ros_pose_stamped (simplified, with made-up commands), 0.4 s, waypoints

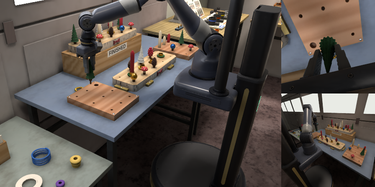R 490 390 144, 0 0 -100, 2 100 0, 30. Base. Camera -281 1282 680, 42 -76 -49, -86 -50 4
pose: {position: {x: 0.4905, y: 0.3903, z: 0.1444}, orientation: {x: -0.008, y: -1.000, z: -0.001, w: 0.001}}
gripper: {position: 0.0301}
base: {forward: 0.0000, left: 0.0000, turn_left: 0.000}

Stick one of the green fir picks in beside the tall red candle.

pose: {position: {x: 0.4557, y: 0.2421, z: 0.1464}, orientation: {x: -0.008, y: -1.000, z: 0.001, w: 0.002}}
gripper: {position: 0.0266}
base: {forward: 0.0000, left: -0.0001, turn_left: 0.000}
